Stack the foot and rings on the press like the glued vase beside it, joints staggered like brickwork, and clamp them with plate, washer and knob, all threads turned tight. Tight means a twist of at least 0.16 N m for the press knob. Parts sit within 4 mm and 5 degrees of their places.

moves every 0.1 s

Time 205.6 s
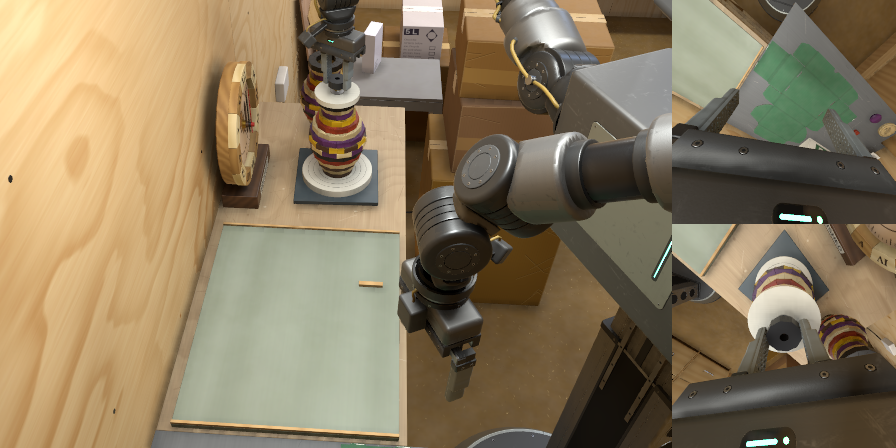C545 R503706562500600500423500563040e561616560 L531677366500600500537500407110e583574339

R501501499500559500500
R501501499500558500500e500500500
R501500499500558500500e501499500
R501500499500558500500
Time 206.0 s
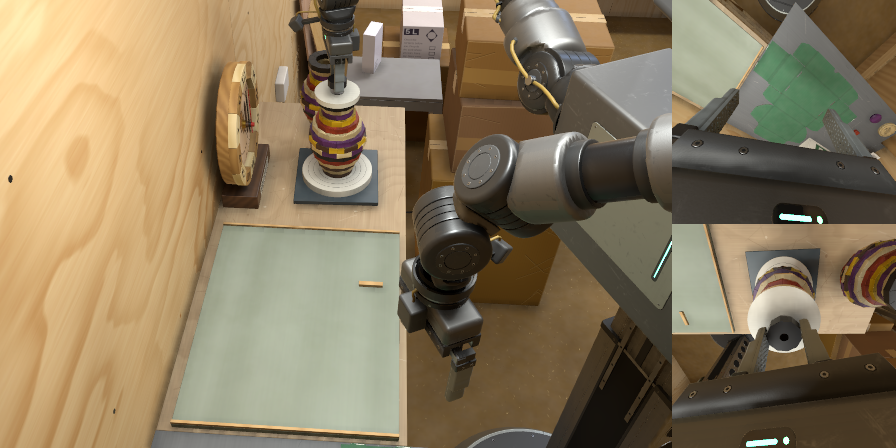C545 R503706562500600500495500600040e561616560 L531677366500600500537500407110e583574339

R502500499500558500500e501500500
R501500499500558500500e501499500
R501500498500559500500e500497499
R501500498500559500500
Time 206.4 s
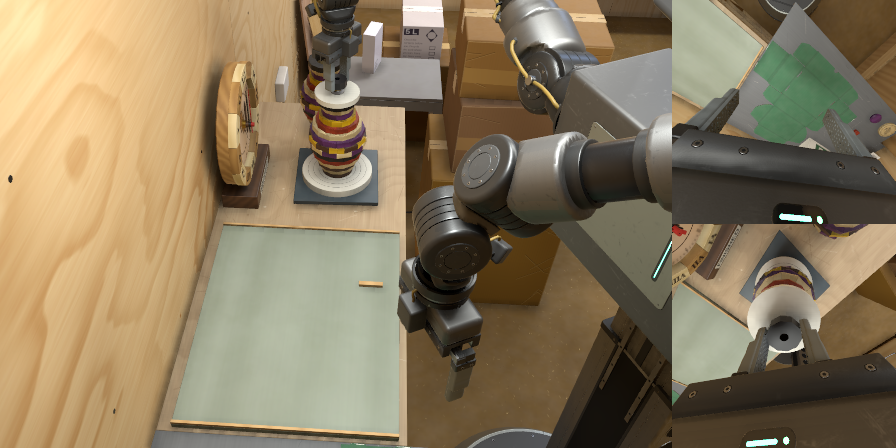C545 R503706562500600500570500571040e561616560 L531677366500600500537500407110e583574339

R501500498500559500500e501499500
R501500498500558500500
R501500498500558500500e500497499
R501500498500559500500
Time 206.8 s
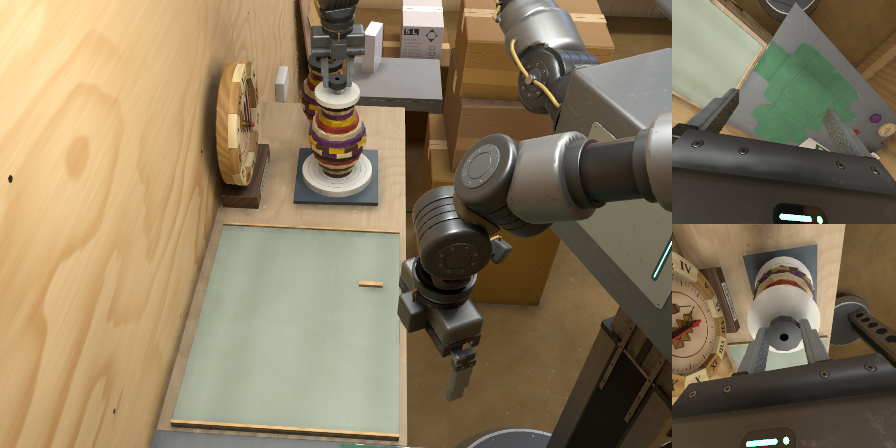C545 R503706562500600500600500496040e561616560 L531677366500600500537500407110e583574339

R501500498500558500500e500498499
R501500498500558500500e500500500
R501500498500558500500e500502501
R500500498500559500500e500501500
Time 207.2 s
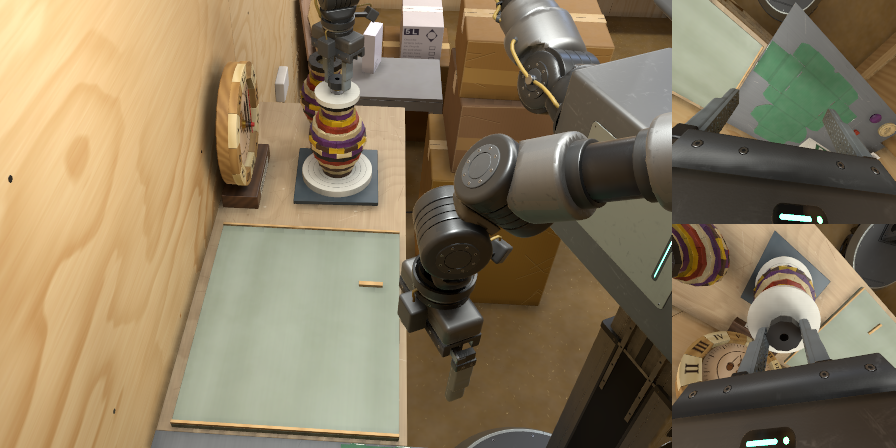C545 R503706562500600500565500424040e562616560 L531677366500600500537500407110e583573339

R500500498500559500500e500500500
R500500498500558500500e500498499
R500500499500557500500
R500500499500558500500e500500500
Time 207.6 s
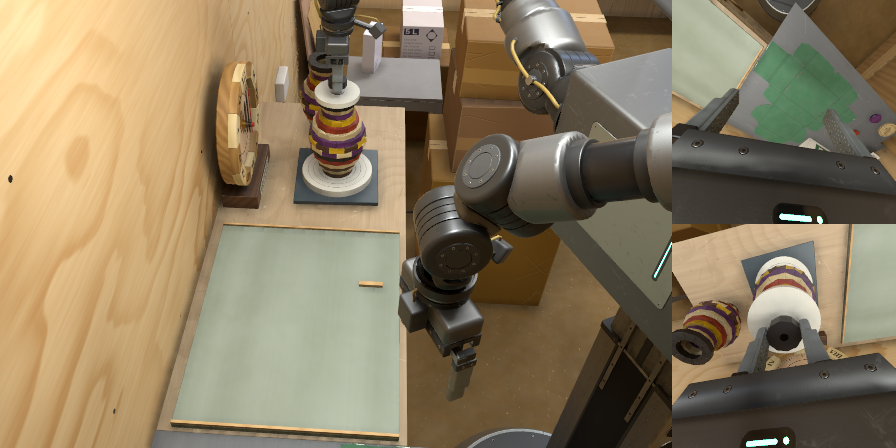C545 R503706562500600500487500401040e562616560 L531677366500600500537500407110e583574339

R500500499500557500500
R500500499500553500500e501504502
R500499499500547500500
R500499499500529500500
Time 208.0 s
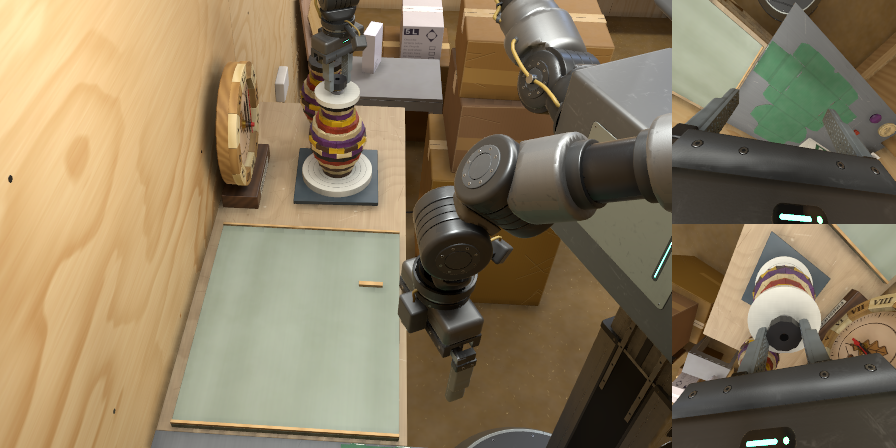C545 R503706562500600500422500437040e562618561 L531677366500600500537500407110e583574339

R500499499500511500500
R500499499500502500500
hold
R500500499500500500510
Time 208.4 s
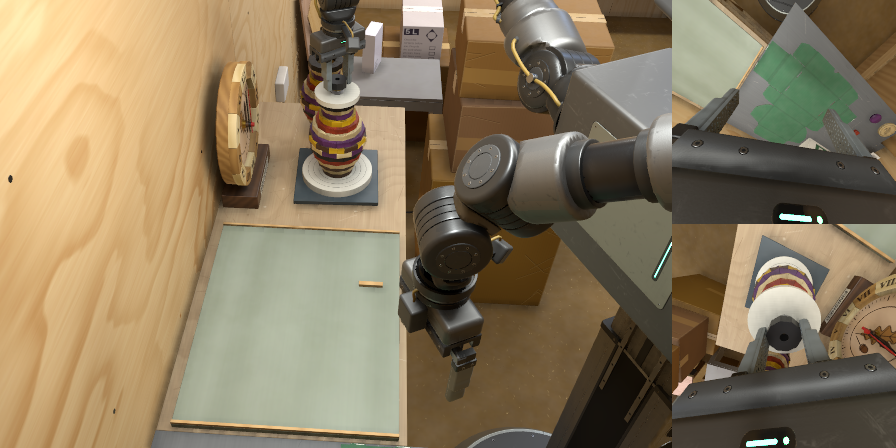C545 R503706562500600500417500445040e562618561 L531677366500600500537500407110e583574339

hold
hold
hold
R501499500500497500500
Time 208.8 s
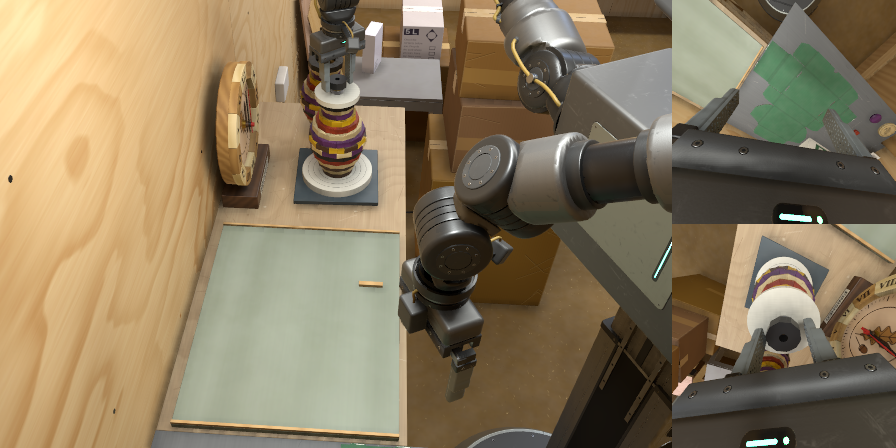C545 R503706561500600500417500445050e562618561 L531677366500600500537500407110e583574339

R501499500500481500500
R500499500500463500500
R500500500500451500500
R500500500500446500500
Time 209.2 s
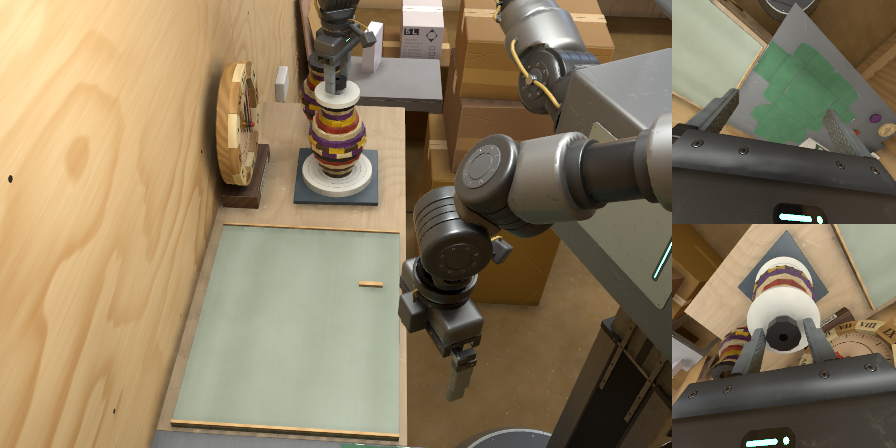C545 R503706562500600500457500410050e561616560 L531677366500600500537500407110e583574339

R500500500500443500500
R501500499500442500500e497485492
R501499499500442500500
R501499500500442500500
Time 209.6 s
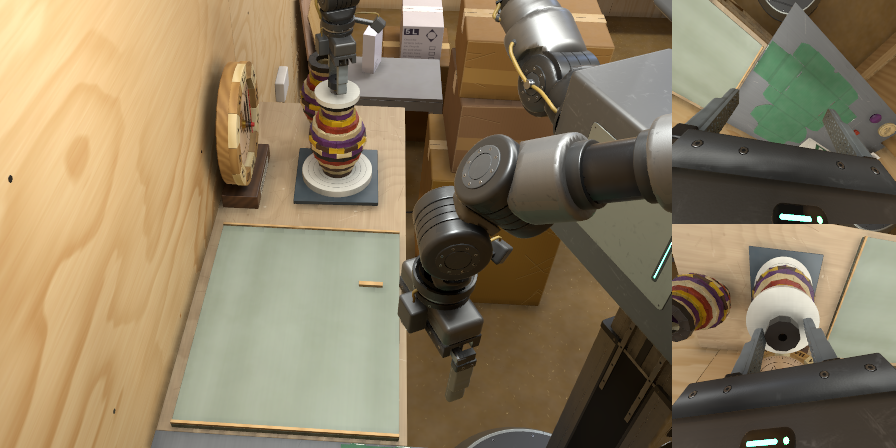C545 R503706561500600500538500407050e560610557 L531677366500600500537500407110e583574339

R500499500500442500500
R500500500500442500500
R500500500500443501500
R500500500500442501500e494486490
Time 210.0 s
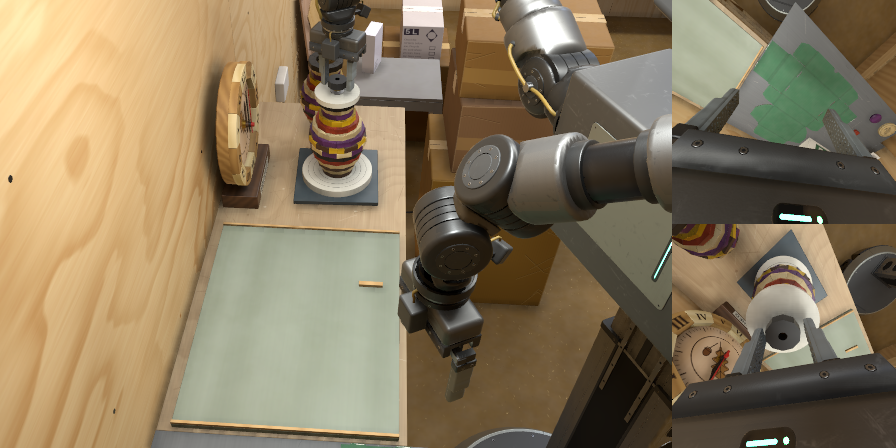C545 R503706562500600500594500466050e558605554 L531677366500600500537500407110e583574339

R500499500500442500500
R500499499500442500500
R500500499500442500500
R500500500500442500500
